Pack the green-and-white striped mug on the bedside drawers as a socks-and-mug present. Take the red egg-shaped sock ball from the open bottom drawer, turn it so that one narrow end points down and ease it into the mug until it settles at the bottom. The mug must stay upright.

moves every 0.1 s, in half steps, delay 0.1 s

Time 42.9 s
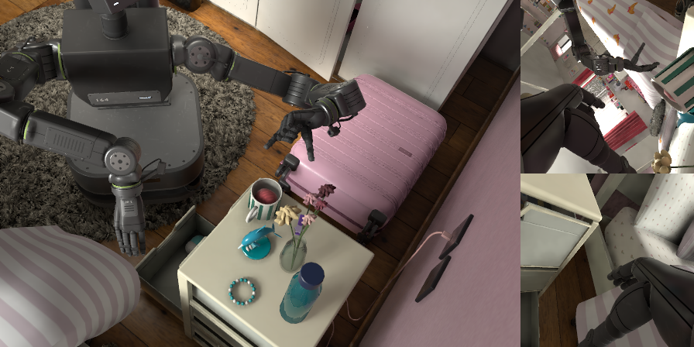C557 R454765374500600500516500401081t513490603i518589604m503590605r489590602l476588586e377709416 L535715402474504403597500474061t513511603i513411604m505463562r492466556l482467550e554764488

hold
hold
L497502503
hold
hold
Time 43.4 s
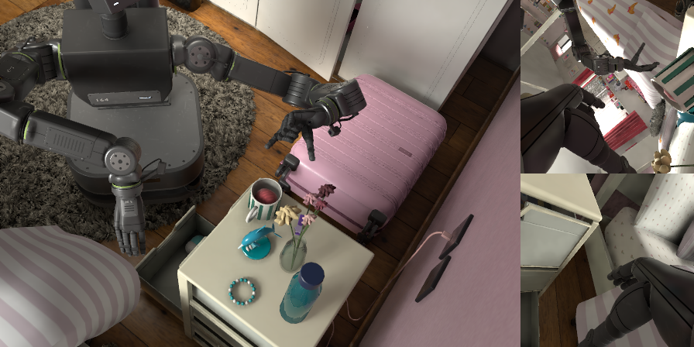C557 R454765374500600500516500401081t513490603i518589604m503590605r489590602l476588586e377709416 L536715403474504403597500474061t513511603i513411604m505463562r492466556l482467550e554764488

hold
hold
hold
hold
hold
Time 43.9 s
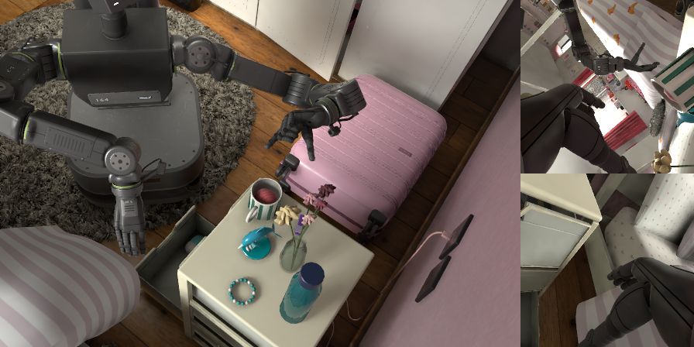C557 R454765374500600500516500401081t513490603i518589604m503590605r489590602l476588586e377709416 L535715403474504403597500474061t513511603i513411604m505463562r492466556l482467550e554764488

hold
hold
hold
hold
hold
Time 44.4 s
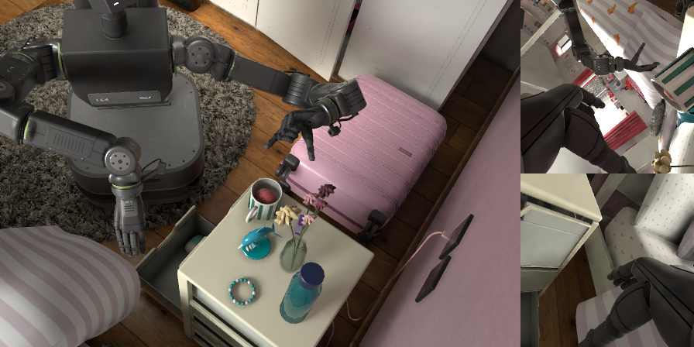C557 R454765374500600500516500401081t513490603i518589604m503590605r489590602l476588586e377709416 L535715403474504403597500474061t513511603i513411604m505463562r492466556l482467550e554764488

done
